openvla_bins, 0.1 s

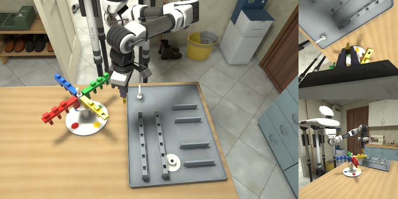R -93 -27 709, -7 63 77, -21 75 -63, 14. Base. Camera 761, 5 -63 -78

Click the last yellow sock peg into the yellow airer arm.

122 129 119 127 137 139 0 128 128 128
